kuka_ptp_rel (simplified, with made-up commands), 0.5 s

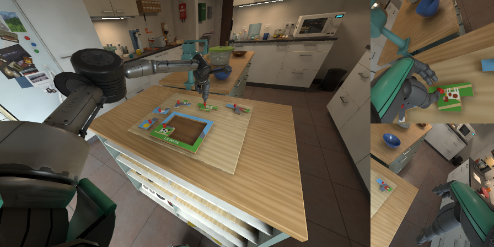R joints 142 12 -79 47 -95 102 -145, 564 -78 460, 0 0 -100, 100 0 0, 96, tips 15 -12 123, 21 106 124, 4 106 125, -13 107 122, -28 104 102. L joints 118 35 -120 65 80 -56 59, 718 283 61, 1 0 -100, -92 -38 0, 19, tips 15 -30 124, 23 -64 125, 6 -64 125, -10 -40 66, -22 -39 59. Torso joints 202. Base. Head 31 30. Camera 155 46 381, 64 44 -62, 50 -86 -9

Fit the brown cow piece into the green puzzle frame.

R: PTP_REL {A1 0.01, A2 0.10, A3 0.02, A4 0.15, A5 0.02, A6 0.03, A7 0.06}
L: PTP_REL {A1 -1.86, A2 1.08, A3 -0.55, A4 2.03, A5 -2.61, A6 1.86, A7 2.75}
L: GRIP(7.5)
L: SET_thumb({thumb_x 0.0, thumb_y -5.6, thumb_z 0.0})
L: SET_index({index_x 0.1, index_y 6.6, index_z 0.0})
L: SET_middle({middle_x 0.8, middle_y 7.7, middle_z 0.1})
